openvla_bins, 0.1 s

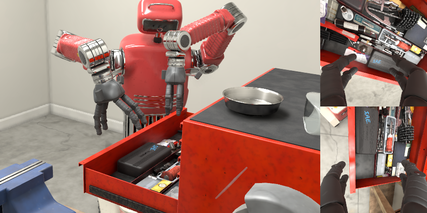R -120 59 1311, 31 91 28, 86 -14 -50, 126, tips 18 -74 147, 18 74 147, -18 74 147, -18 -74 147. L 50 9 1493, -4 99 15, -12 15 -98, 83, tips 18 51 147, 18 -48 147, -18 -48 147, -18 48 147. Camera 658, 4 -95 -32

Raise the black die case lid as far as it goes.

135 140 122 129 139 125 255 128 128 128 128 128 128 128 128 128 128 128 128 121 141 129 127 111 124 171 128 128 128 128 128 128 128 128 128 128 128 128
